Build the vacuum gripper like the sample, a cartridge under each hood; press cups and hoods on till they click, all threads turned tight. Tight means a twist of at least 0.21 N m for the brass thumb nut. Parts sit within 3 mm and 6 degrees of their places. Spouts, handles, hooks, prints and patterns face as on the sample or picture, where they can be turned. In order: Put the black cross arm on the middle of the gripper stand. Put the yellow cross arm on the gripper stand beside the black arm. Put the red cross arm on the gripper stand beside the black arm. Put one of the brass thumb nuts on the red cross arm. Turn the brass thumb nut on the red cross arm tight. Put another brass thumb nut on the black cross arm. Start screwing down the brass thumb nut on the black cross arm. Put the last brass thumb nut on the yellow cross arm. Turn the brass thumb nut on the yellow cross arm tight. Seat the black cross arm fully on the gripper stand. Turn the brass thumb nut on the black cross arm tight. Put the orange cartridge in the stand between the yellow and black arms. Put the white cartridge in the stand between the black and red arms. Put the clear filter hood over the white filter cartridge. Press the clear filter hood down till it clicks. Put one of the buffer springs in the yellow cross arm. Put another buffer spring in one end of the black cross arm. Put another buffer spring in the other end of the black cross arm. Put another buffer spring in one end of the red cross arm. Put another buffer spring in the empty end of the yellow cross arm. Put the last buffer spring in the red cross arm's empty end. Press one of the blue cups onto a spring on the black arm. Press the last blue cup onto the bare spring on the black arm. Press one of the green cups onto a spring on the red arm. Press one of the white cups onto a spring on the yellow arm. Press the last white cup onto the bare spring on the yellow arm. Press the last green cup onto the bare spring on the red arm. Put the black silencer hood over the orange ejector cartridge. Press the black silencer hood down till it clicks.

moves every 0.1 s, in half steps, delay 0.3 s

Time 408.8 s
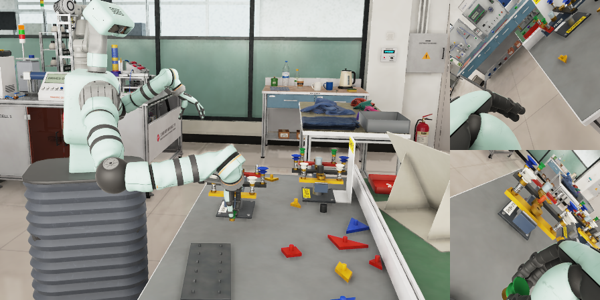C514 R517629571500600501525499597010t513528604i520551605m505550605e444592534 L463593775501600500400500492081t513510603i518411604m503410605e378586778

B512476530
B505490513
hold
hold
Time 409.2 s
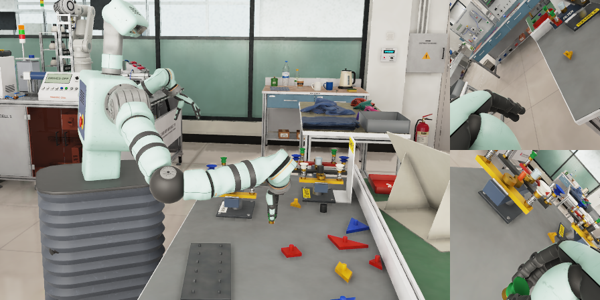C514 R541630574498600502511498599010t513528604i520551605m505550605e472592528 L460593768500600501402500478081t513510603i518411604m503410605e372586761

hold
hold
hold
hold
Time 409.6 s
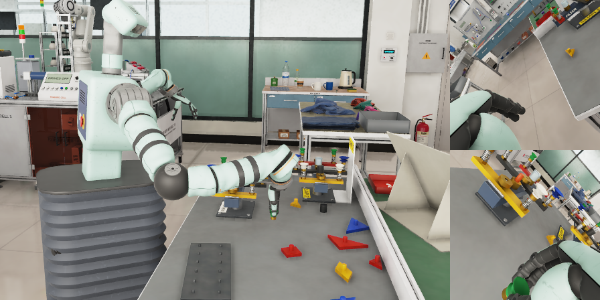C514 R539628576499600501511499599010t513528604i520551605m505550605e472592528 L457593770500600500403500478081t513510603i518411604m503410605e372586761

hold
hold
hold
R498486512500496500500
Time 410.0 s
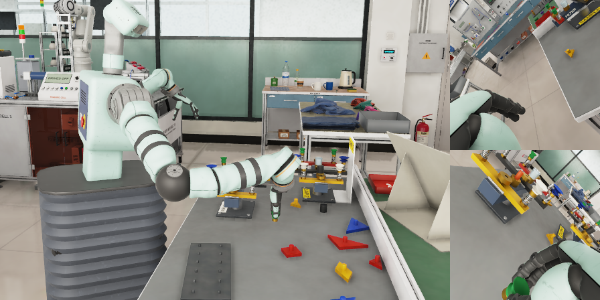C514 R540629575499600501511499599010t513528604i520551605m505550605e473592528 L458593769500600500403500478081t513510603i518411604m503410605e372586761

R497472528500492500500
R494460552500486500500
R493454574502480500500
R491452588502478500500t502513496i498492497
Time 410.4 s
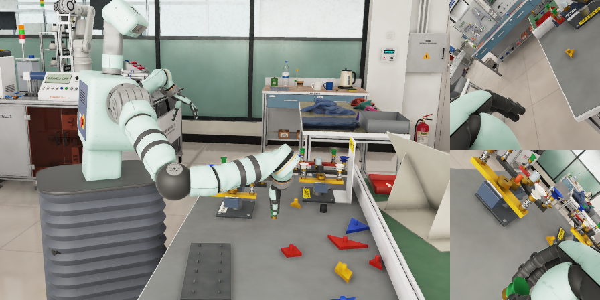C514 R540627577499600501509499600010t513528604i520551605m505550605e473592528 L458593769500600500403500478081t513510603i518411604m503410605e372586761

R491452592502476500500
R491456592502476502500e556494546
R491460592502478502500e556496554
R491460592502478500500e554494558
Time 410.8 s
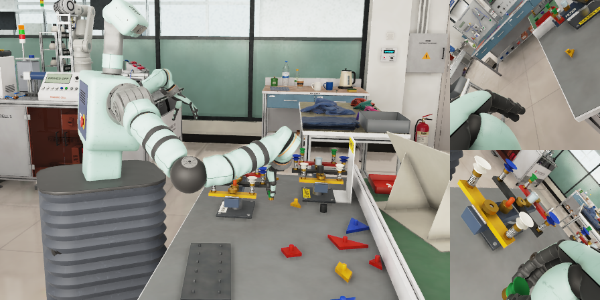C514 R538617597499600501491498600010t513528604i520551605m505550605e485587534 L458593769500600500403500478081t513510603i518411604m503410605e372586761

R491462592502478500500
R491464594502478500500
R491466594504478500500
R491470596504476500500
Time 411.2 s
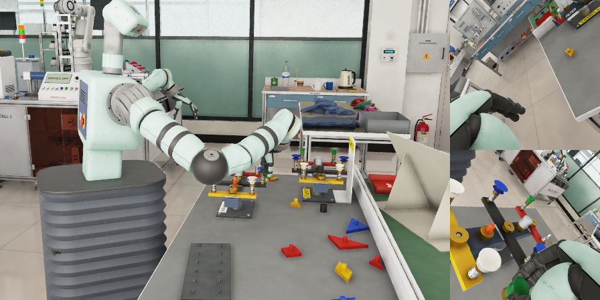C514 R537609617498600501474498597010t514528604i520551605m505550605e497585547 L458593769500600500403500478081t513510603i518411604m503410605e372586761

R491472596502476500500
R491476596502478500500e535492593
R491480596504478498500
R489488596504478498500
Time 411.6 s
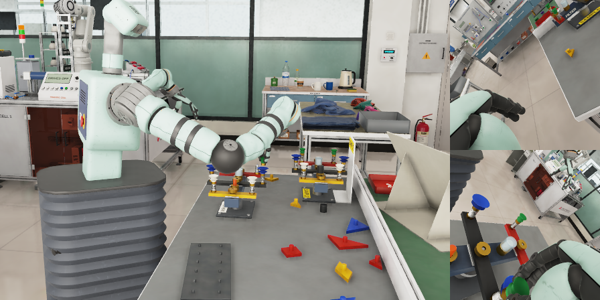C514 R535602639497600502457497590010t514528604i520551605m505550605e507582564 L458593769500600500403500478081t513510603i518411604m503410605e372586761

R489498596502478500500
R491518586502480500500
R492536570502480498500
R495538542502486498500
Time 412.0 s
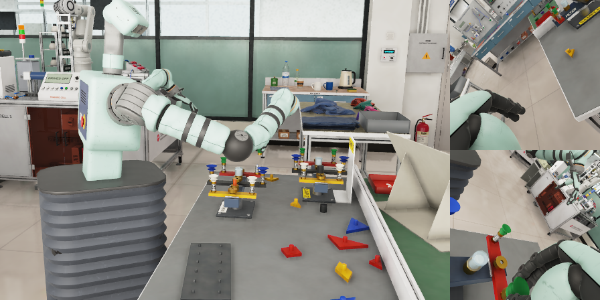C514 R534601661496600503442496581010t514528604i520551605m505550605e512580586 L458593770500600500403500478081t513510603i518411604m503410605e372586761

R498530514502492498500
R500518498
R500504496502500500500
R498498496502500500500
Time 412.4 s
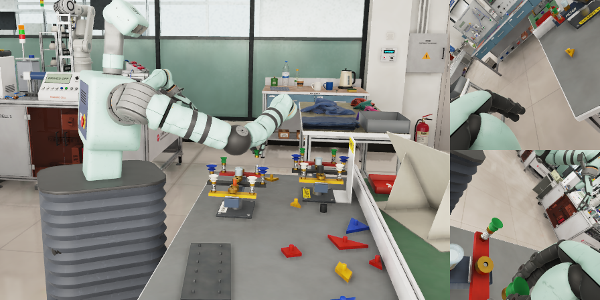C514 R533608672497600503433496574010t514528604i520551605m505550605e511581598 L458593770500600500403500478081t513510603i518411604m503410605e372586761

hold
hold
hold
hold
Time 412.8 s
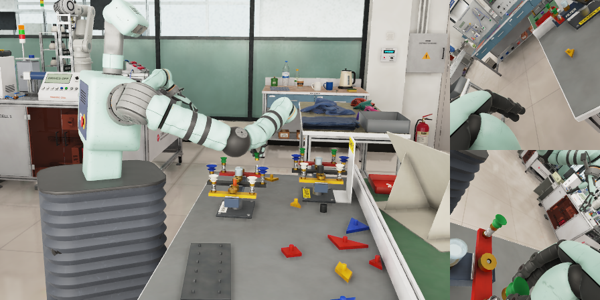C514 R533609672497600504433495574010t514528604i520551605m505550605e510582598 L458593770500600500403500478081t513510603i518411604m503410605e372586761

R500496494
hold
hold
Rt500513496m500492496
hold
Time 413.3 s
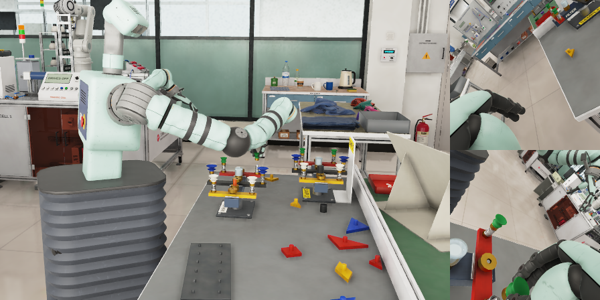C514 R533609672497600504433495574010t514528604i520551605m505550605e511582597 L458593770500600500403500478081t513510603i518411604m503410605e372586761

hold
R498498496
R500502494502500498500
R500506494502500496500
